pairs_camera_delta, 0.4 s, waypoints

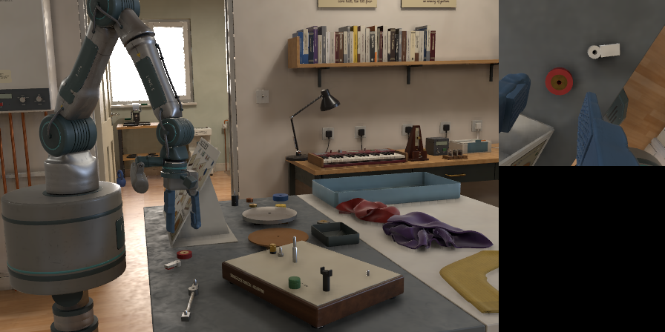R -199 160 1349, -4 99 13, -91 2 -42, 52. Base. Camera 460, -3 -99 -16

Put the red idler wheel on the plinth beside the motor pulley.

position x=+3 y=+43 z=+9 | base forward=+0 left=+0 turn_left=+0.0
